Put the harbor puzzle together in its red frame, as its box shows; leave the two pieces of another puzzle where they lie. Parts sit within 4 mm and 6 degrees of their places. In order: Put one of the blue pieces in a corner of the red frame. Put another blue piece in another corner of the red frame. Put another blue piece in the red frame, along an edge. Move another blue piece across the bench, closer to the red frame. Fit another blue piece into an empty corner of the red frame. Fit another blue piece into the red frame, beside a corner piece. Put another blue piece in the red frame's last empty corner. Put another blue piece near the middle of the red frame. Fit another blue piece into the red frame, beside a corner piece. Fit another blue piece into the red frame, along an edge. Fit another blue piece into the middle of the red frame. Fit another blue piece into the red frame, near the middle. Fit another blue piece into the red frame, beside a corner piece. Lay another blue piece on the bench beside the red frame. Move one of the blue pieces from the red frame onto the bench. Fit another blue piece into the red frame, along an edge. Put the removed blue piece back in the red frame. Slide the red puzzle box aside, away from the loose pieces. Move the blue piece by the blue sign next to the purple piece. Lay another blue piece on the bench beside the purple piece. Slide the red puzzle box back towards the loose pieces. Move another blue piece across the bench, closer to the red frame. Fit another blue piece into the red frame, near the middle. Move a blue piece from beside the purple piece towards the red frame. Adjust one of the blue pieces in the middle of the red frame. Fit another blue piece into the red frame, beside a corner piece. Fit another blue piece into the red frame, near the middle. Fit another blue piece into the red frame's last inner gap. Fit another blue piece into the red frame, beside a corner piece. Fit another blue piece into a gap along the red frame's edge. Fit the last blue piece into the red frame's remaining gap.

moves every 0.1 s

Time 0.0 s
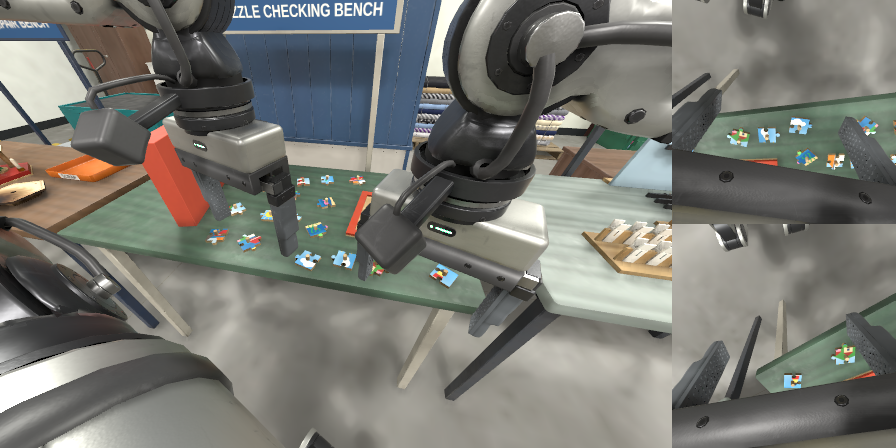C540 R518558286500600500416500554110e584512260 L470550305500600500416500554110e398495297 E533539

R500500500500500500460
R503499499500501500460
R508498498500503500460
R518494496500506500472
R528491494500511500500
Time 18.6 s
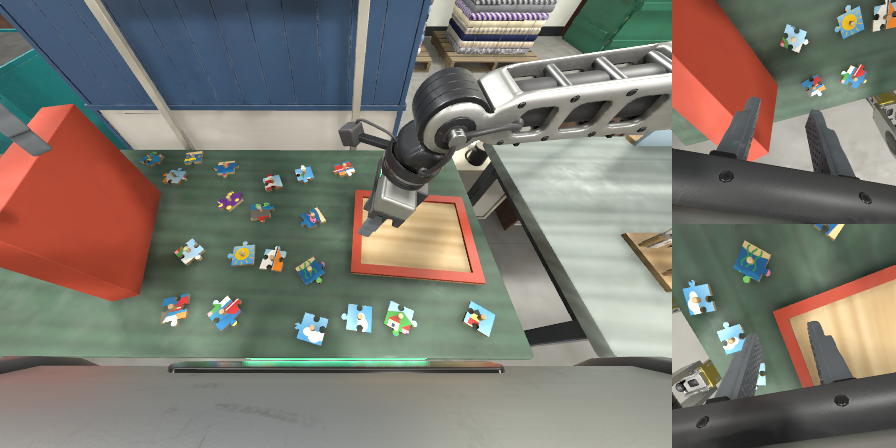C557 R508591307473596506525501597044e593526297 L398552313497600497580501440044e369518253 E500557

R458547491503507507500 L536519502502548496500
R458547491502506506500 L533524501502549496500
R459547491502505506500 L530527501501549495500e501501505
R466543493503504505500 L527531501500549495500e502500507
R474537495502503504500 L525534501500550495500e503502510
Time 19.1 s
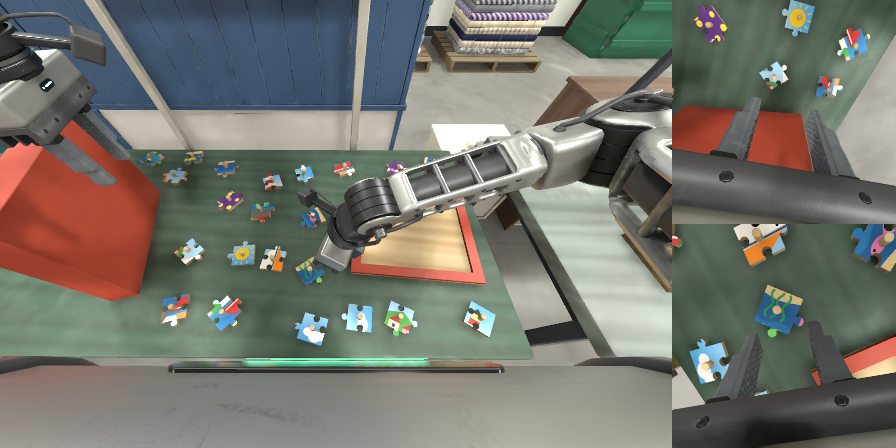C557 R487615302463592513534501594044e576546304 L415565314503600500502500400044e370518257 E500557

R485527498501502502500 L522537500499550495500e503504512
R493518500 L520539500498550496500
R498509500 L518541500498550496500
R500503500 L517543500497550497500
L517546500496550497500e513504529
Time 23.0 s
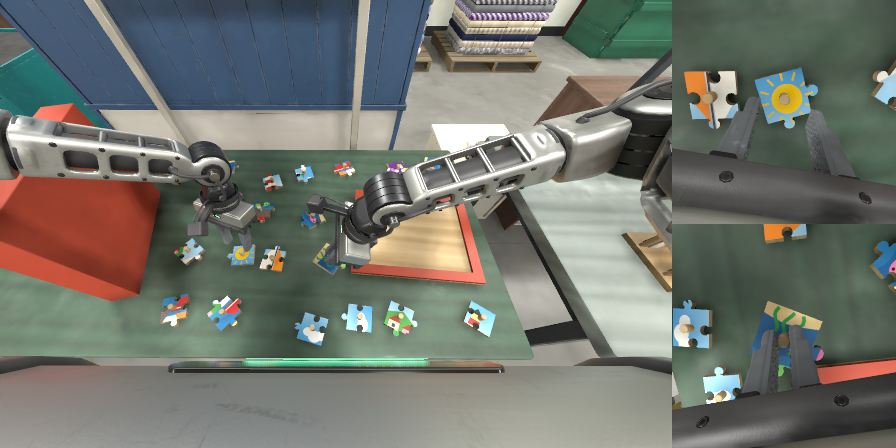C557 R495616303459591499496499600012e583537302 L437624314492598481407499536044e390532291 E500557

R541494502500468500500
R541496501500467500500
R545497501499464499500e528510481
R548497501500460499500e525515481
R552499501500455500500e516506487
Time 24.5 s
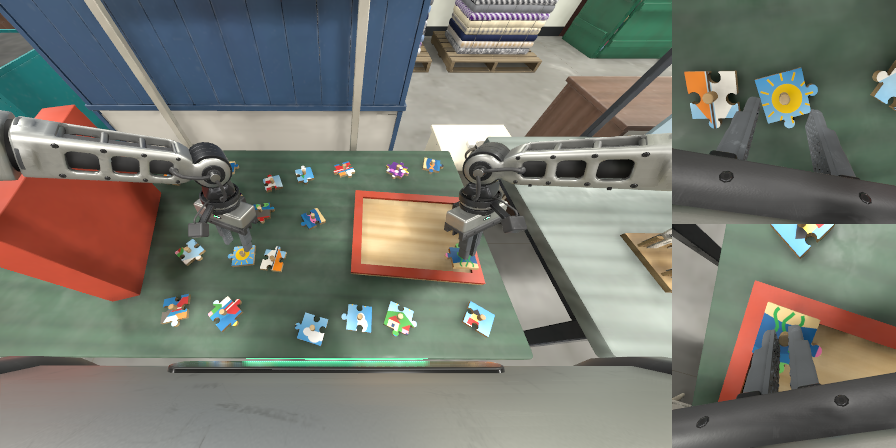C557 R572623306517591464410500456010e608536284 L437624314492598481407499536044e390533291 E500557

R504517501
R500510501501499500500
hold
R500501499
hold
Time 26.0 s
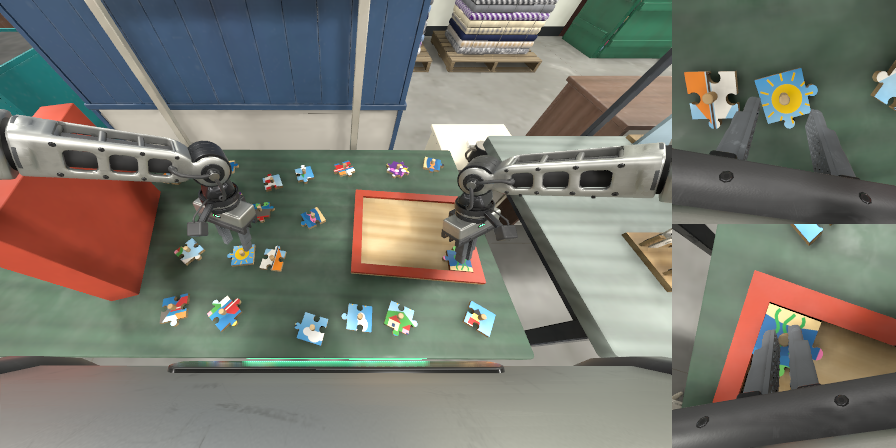C557 R573629307518592464410500456010e606538286 L437624314492598481407499536044e390532291 E500557

R500509499
hold
hold
hold
R500500499
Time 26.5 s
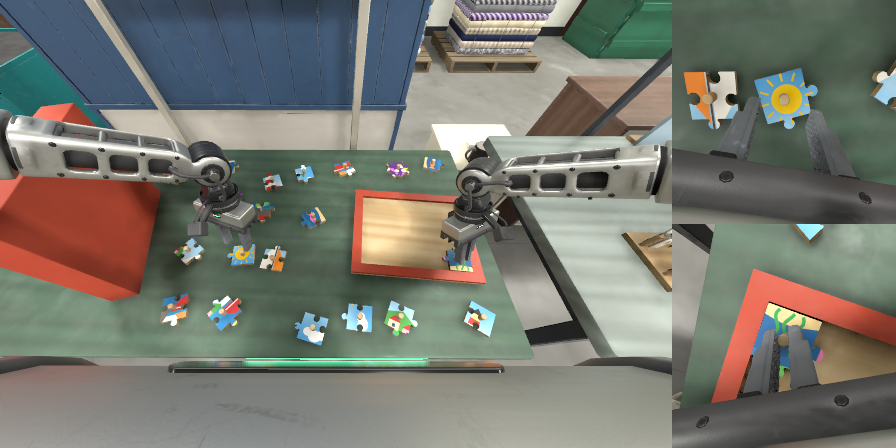C557 R573630307518592464410500456010e606538286 L437624314492598481407499536044e390532291 E500557

R500495499
R500491500
R499490500
R500493500
hold
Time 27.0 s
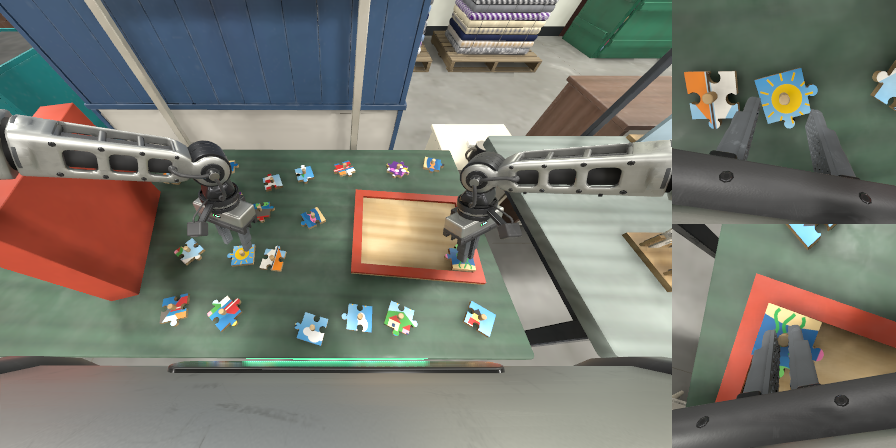C557 R573627306518592465410500456010e607537284 L437623314492598481407499536044e390532291 E500557

R500499500
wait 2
R500501501
R500503501500499500500
R499505500
R500505500
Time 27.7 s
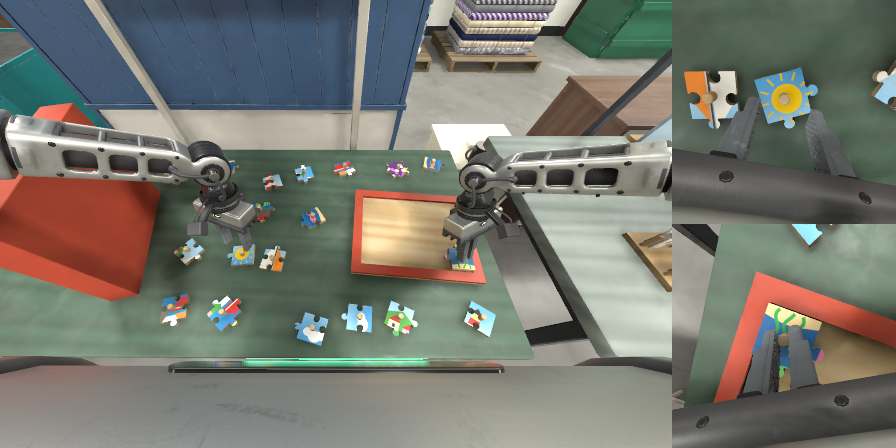C557 R573628306518592465411500455010e607537285 L437624314492598481407499536044e390532291 E500557

R500505500
R500505500
R500506500
R500505500
R500503500
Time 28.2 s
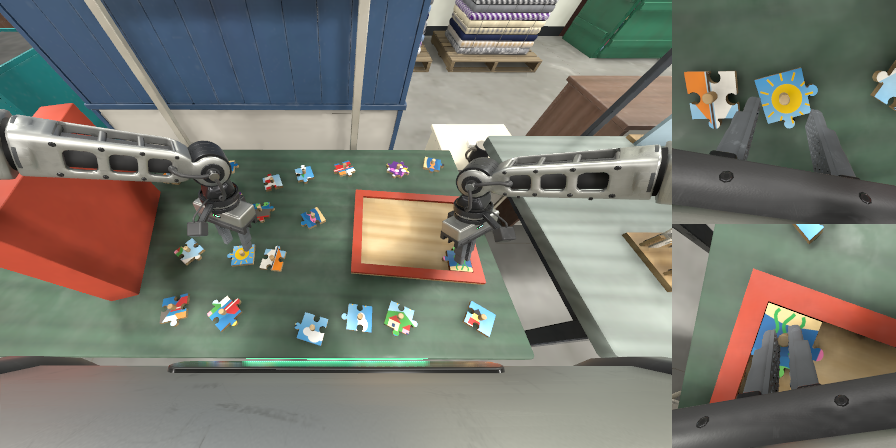C557 R573630306518592465411500455010e606538285 L437624314492598481407499536044e390532291 E500557

hold
hold
L500504500500500500489
L499510499
L498517498
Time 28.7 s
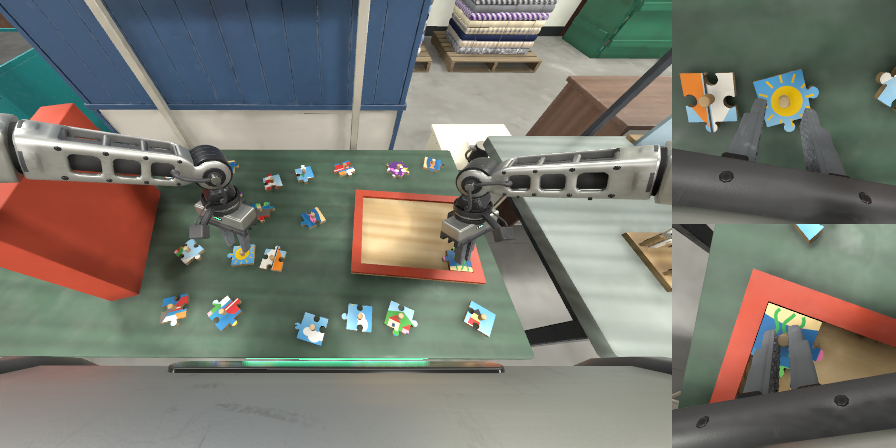C557 R573630307518592464411500455010e606539286 L437626314492598481407499536033e390533291 E500557

L498522497
L499519497
L500513498500500499489
L500506500
R500502500500500500517 L500502500500500500478
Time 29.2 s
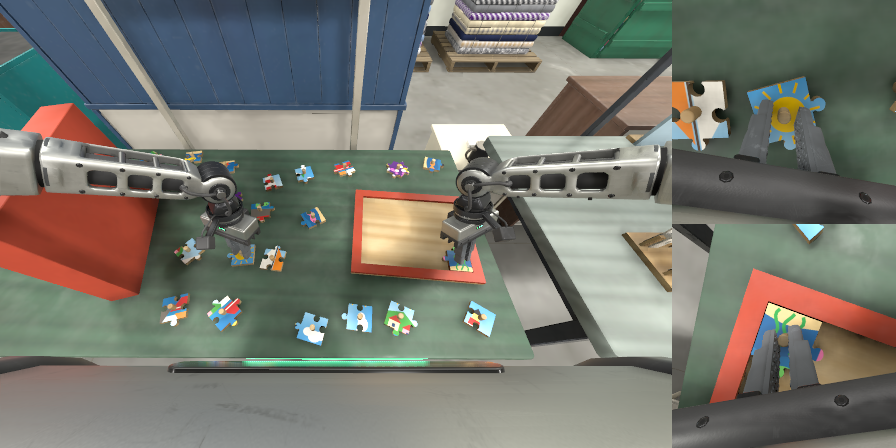C557 R573630307518592464411500455010e606539286 L437634313493598481407500536011e391537292 E500557

L500500500
hold
hold
R500499500 L500499500
R500493500 L500494500
R499486499500500500517 L501487501500499500500
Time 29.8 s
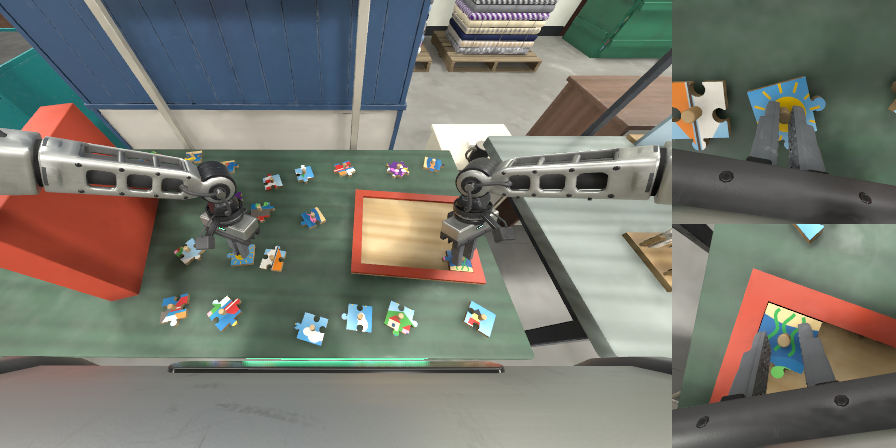C557 R573631306518592464411500455027e606538285 L437633312492598481407500536010e391537291 E500557

R494478498500502500500 L502477501500495500500
R488473495500504500500 L506470502500489500500e495483497
R477476491500508500500e500490501 L513469506500483500500
R465483485499511500500e494494507 L522474510499478500500
R453488481499515500500e489498512 L532482515499471500500
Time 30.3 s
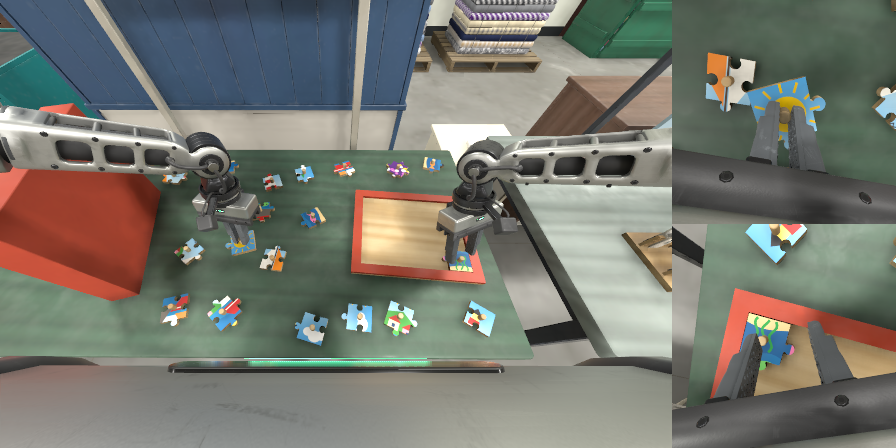C557 R566619304515592463407500463044e607534286 L441620314496598480402500518010e391530292 E500557

R444491477500519500500e485502515 L540489519500465500500
R440493475500523500500e483504516 L545492521500459500500
R438495474500525500500e480507517 L547493521500455500500
R437498475500527501500e478509517 L547495521501453500500
R437500475499527501500e474511518 L545496521501452500500
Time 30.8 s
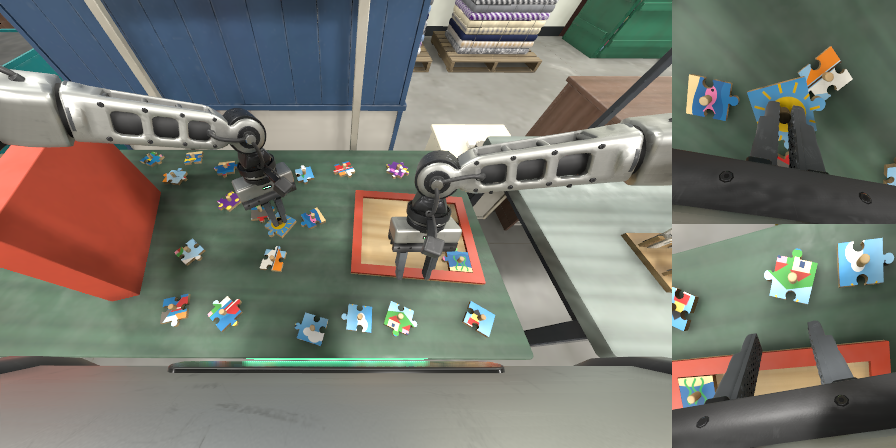C557 R532615290498592460400501505044e597536294 L465615326512598483419499442010e403530300 E500557

R437502474499527501500 L544497521501451500500
R437505474500526501500 L543498521500451500500
R437508475500524501500 L543500520500452499500
R439509476500522501500 L543502520501452499500
R445511479500518500500 L544503521501452500500
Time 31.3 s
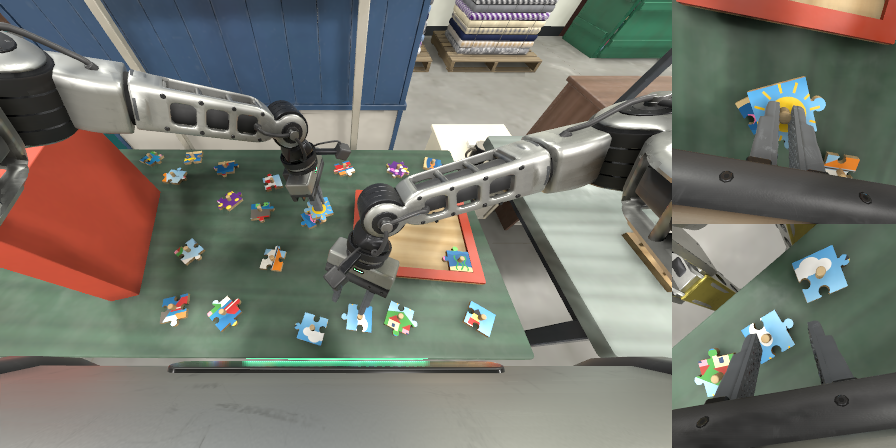C557 R499618276481591464412500548044e578545304 L489614336521598499494500400010e419531307 E500557

R455513483500513500500e460516508 L546504522500451500500
R471514490501508501500 L549506523500451500500
R485513495501504501500 L551508524500453500500
R495508499 L548510522501460500500
L541513520501468500500
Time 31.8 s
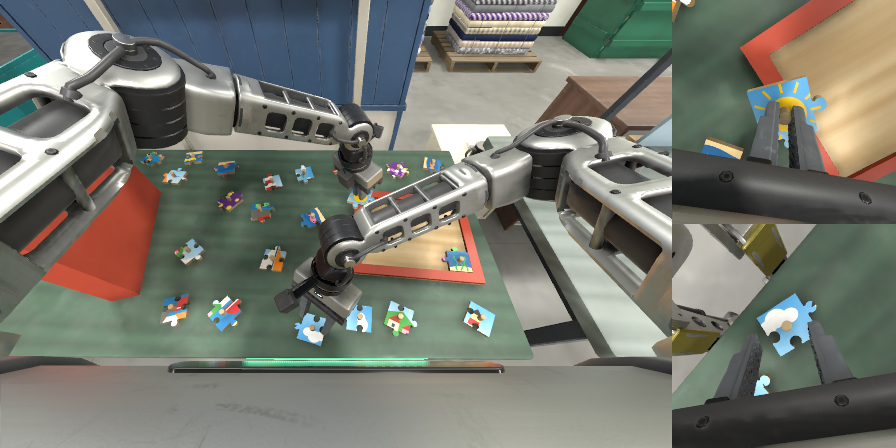C557 R485624271476591467419500559044e565551305 L514618348515598514570500428010e448535310 E500557

L529518514501478500500
L517523508500487500500
R500500500 L507521504500494500500
L501516502
L499508500
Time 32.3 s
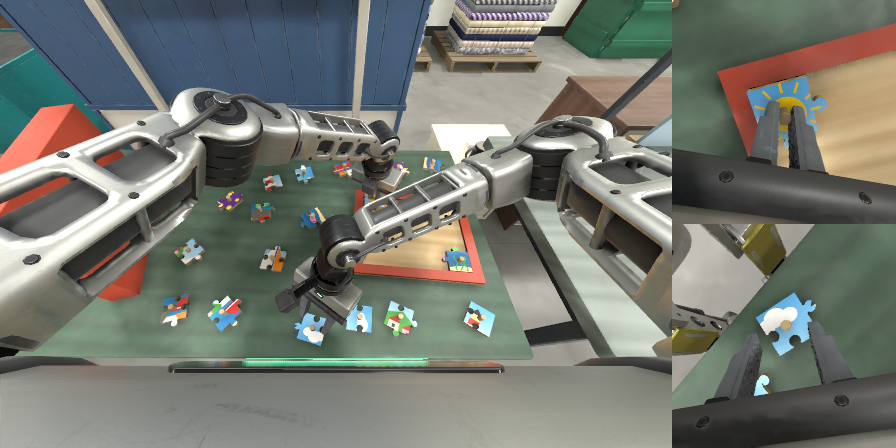C557 R485624271476591467419500559044e565551305 L523627353511598517584500446010e463545305 E500557

L499503500
L500501500
hold
hold
hold
L499500500500499500500
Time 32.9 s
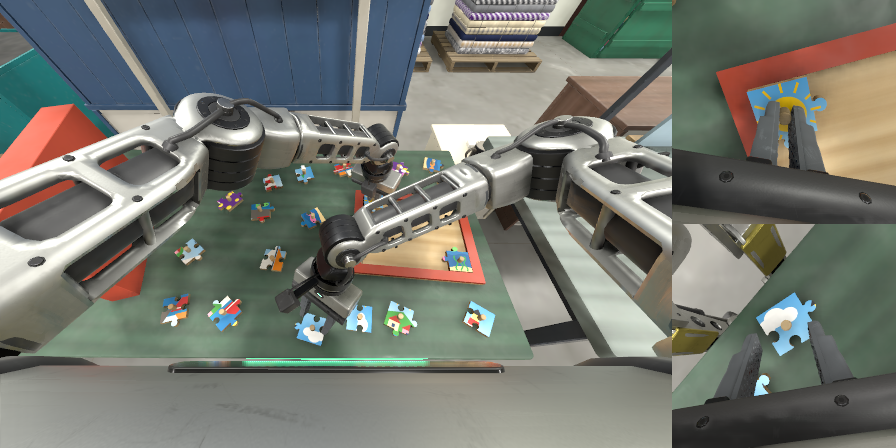C557 R485624271476591467419500559044e565551305 L523628353511598517584500446010e463545305 E500557

L498501500
L498502500
L499503500
L500503500
L500504500
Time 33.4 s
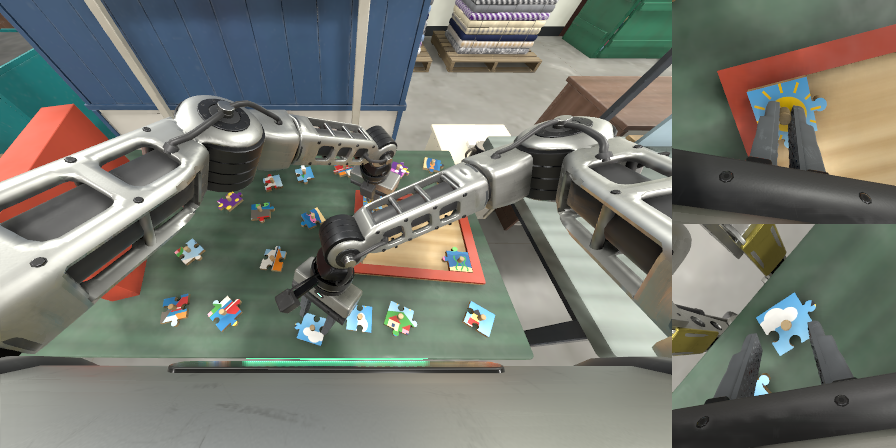C557 R485624271476591467419500559044e565551305 L523629353511598518585500447010e463546305 E500557

L500505500
L500505500
L500505500
L500505500
L500504500
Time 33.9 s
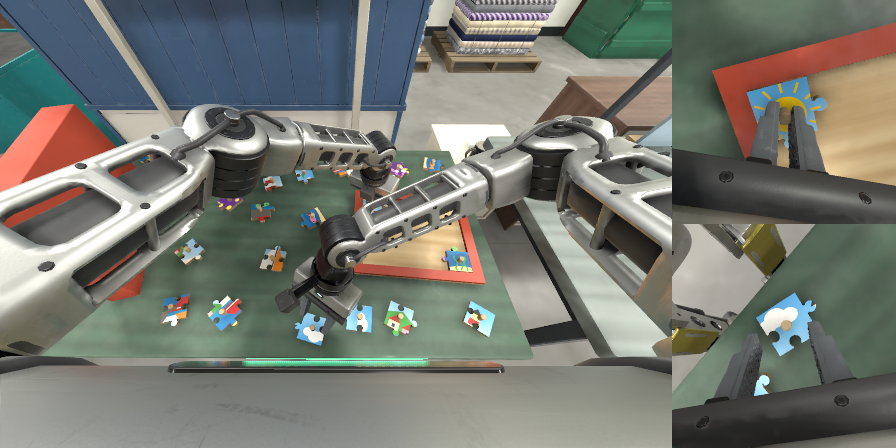C557 R485624271476591467419500559044e565552306 L523632353511598517585500447010e464548304 E500557

hold
hold
R499504499500500500489
R497509498
R496516497
R496521496
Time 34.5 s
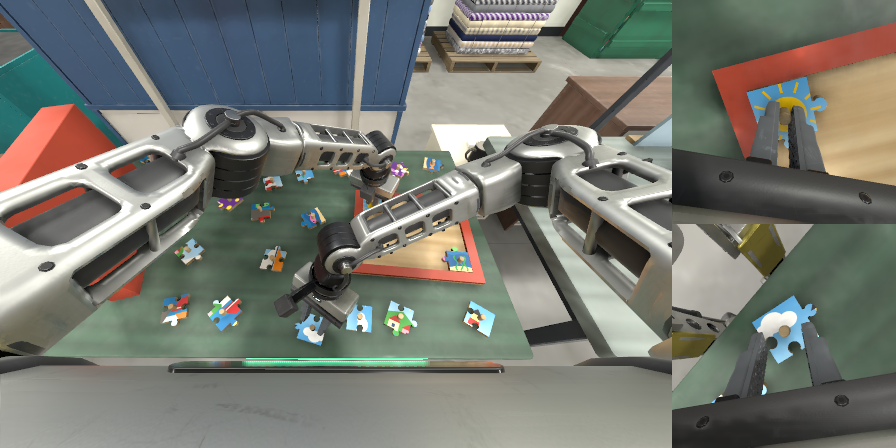C557 R484628270476591467419500559033e564554305 L523632353511598517584500447010e464548304 E500557

R496518496
R497512497500500500489
R499506499
R500502499500500500478 L500502501500499500517
hold
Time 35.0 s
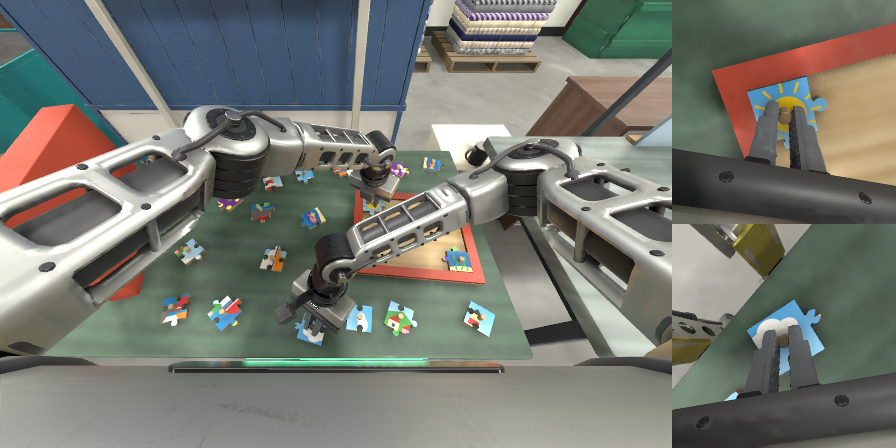C557 R483634269476591467419500559010e561558304 L523632353511598517585500447026e464548304 E500557

hold
L500500500501500500500
L500499500
L500495500
L499488500500500500517
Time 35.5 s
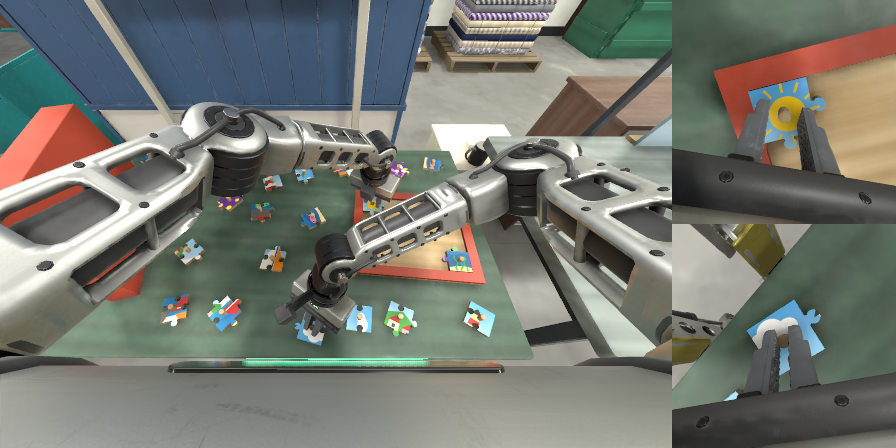C557 R483634269476591467419500559010e561558304 L523631353511598518585500447027e464547304 E500557

L496479498500502500500
L493473495500503500500
L485474491501505499500
L478480486502507499500e463470509
L466487479502511498500e455471508
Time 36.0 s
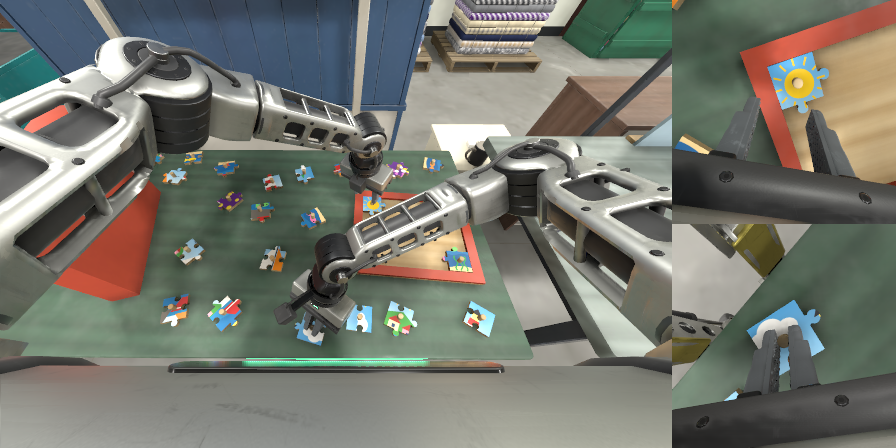C557 R483634269476591467419500559010e561558304 L517620349513597519581501441044e451535309 E500557

L458491473502515498500
L452493469502518497500
R500499500 L450495466503520497500
R500494500 L449498465503521496500
R501486501500501500500 L449500465502522496500e435500480
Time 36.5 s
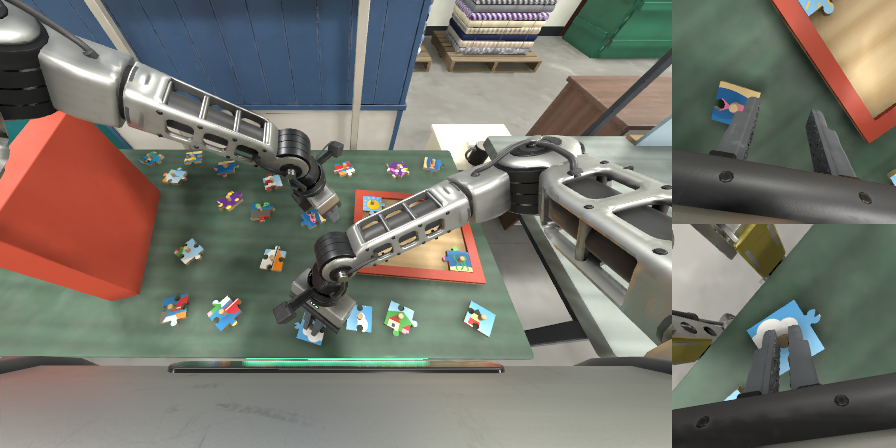C557 R483631269476591467419500559010e562557304 L489616331526595518555501416044e420524307 E500557

R502476503500505500500 L449503466502522496500e430515471
R505468506500510500500 L449506466502521496500e434518464
R512469512499516500500 L449508467501519496500e438517458
R519475520499520500500 L452509469501517496500e445517452
R528484529500526500500 L458512473501513497500e459514457
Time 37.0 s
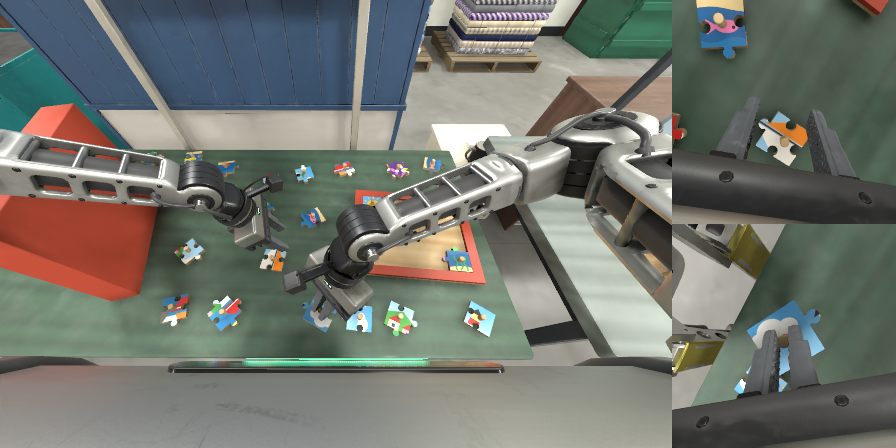C557 R489617275468591474438500578010e573549304 L463619314539592510523501403044e386532287 E500557

R534490536500533500500 L466513478500509498500e471511464
R540493541500541500500 L479513486500506499500e485511478
R543494545500546500500 L490511493e494508490
R543496545500549500500 L496507498e499506497
R543497543500550499500 Le500503499
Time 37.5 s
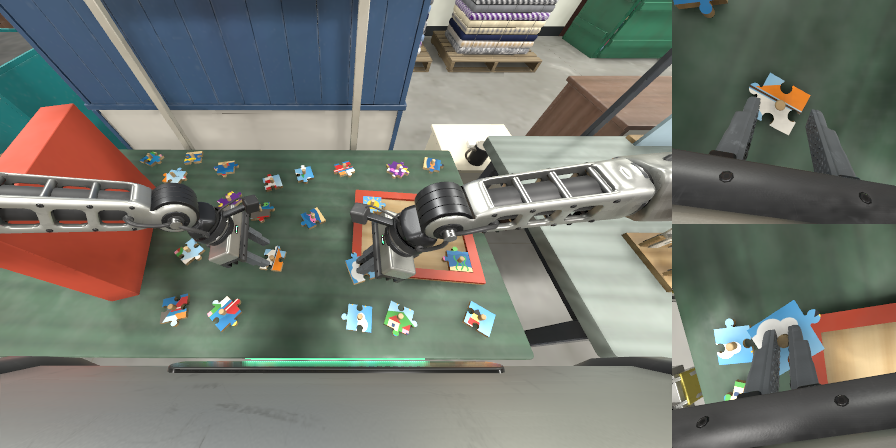C557 R511614298459591505513500599010e601544289 L455624309540591507516501401044e378536276 E500557

R542498542500551499500
R541499542500551500500
R541501542500551500500e512502484
R542502543500550499500
R543503544500550499500
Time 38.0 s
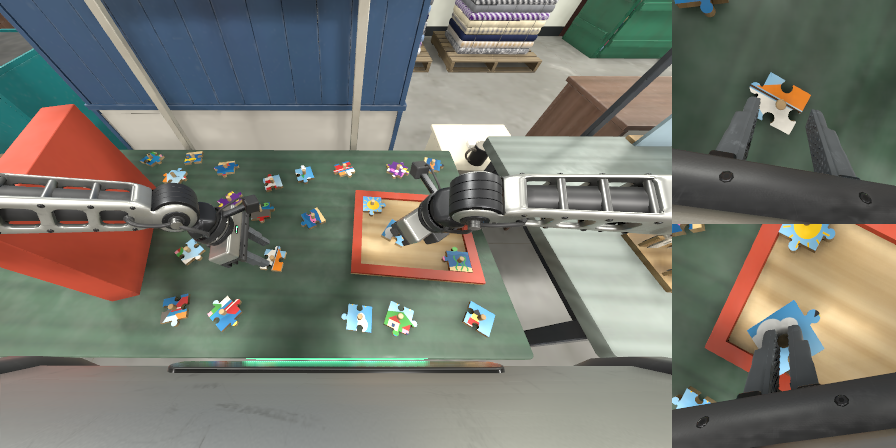C557 R531614318477591533582500557010e610546278 L455624309540591507516501401044e378537276 E500557

R545505544500550500500
R546506545500549500500e495503506
R546507545500545500500
R542508542500538500500
R536511536500530500500
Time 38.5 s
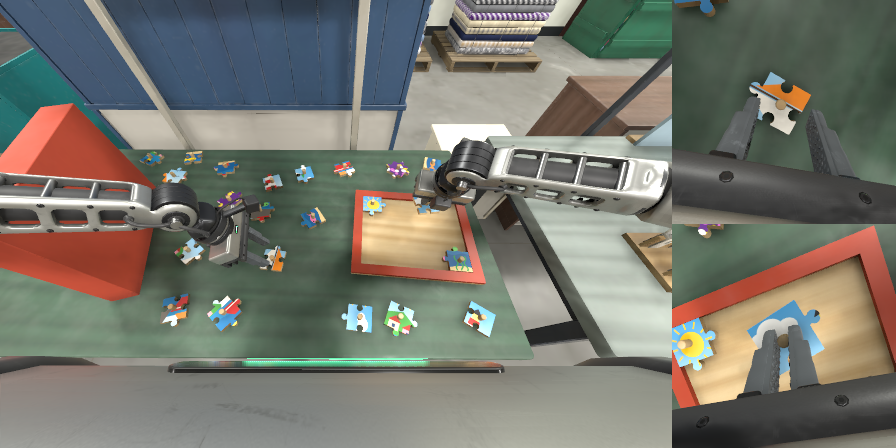C557 R557618343511592538596500471010e608548281 L455624309540591507516501401044e378536276 E500557

R526518525501520499500
R516523515501512499500
R507521507
R502516502500501500500
R499509500
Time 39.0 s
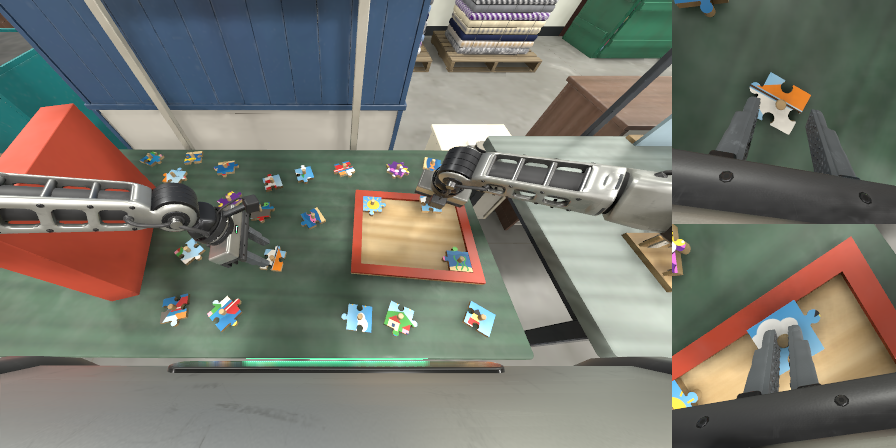C557 R563627349518591537590500457010e604553283 L455624309540591507516501401044e378536276 E500557

R499504500
hold
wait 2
R501501499
R501502499500501500500
R501503499
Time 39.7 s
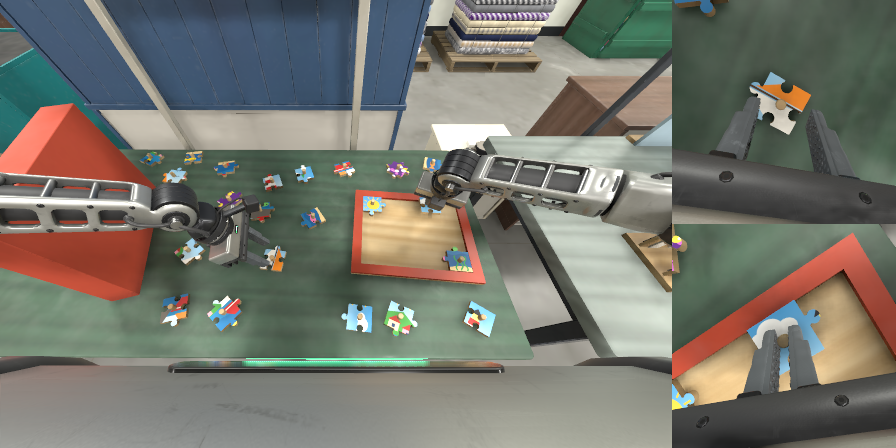C557 R563628349518591537590500457010e604553283 L455624309540591507516501401044e378536276 E500557

R500504500
R500505500
R500505500
R500505500
R500505500
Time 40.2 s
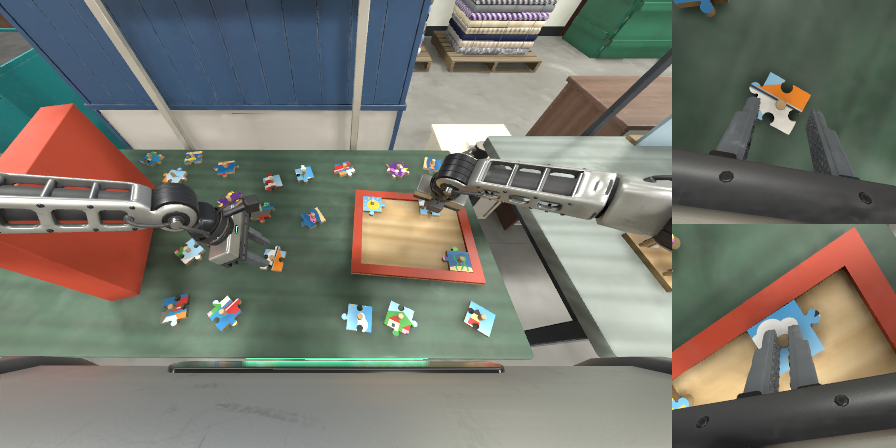C557 R564630349518591536590500456010e603555283 L455624309540591507516501401044e378536276 E500557

R500504500
hold
hold
L501504501500500500489
L502509502
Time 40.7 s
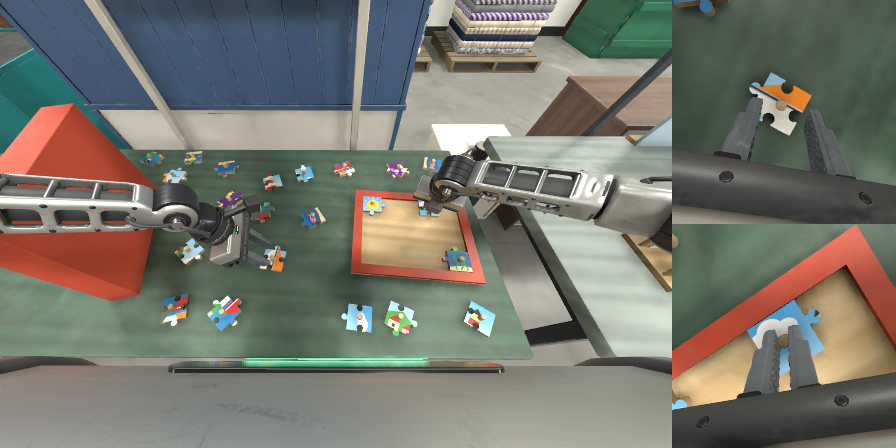C557 R564631349518591537590500456010e603555283 L455625309540591507516501401033e378537277 E500557

L503516502499500500500
L504519502
L504517502
L503512501500500500489
hold
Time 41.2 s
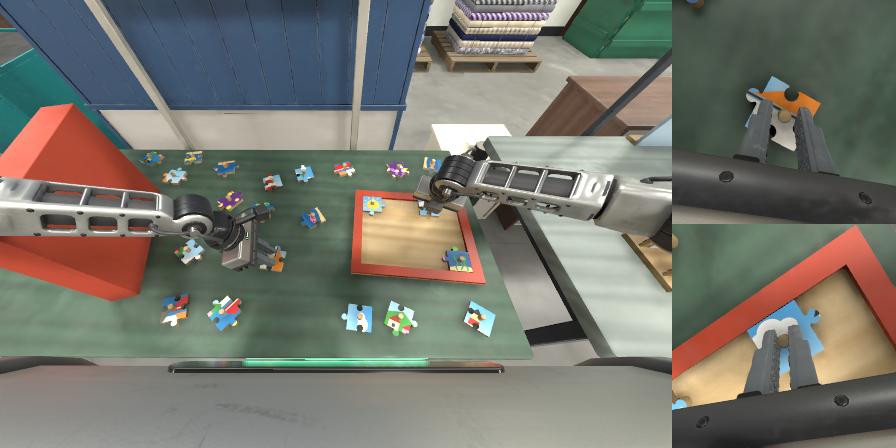C557 R564631349518591537590500456010e603555283 L457633310540591506516500401022e382541280 E500557

R500501500500500500517 L501501500500500500478
hold
L500500500
hold
R500499500 L500499500
R500494500 L500494500
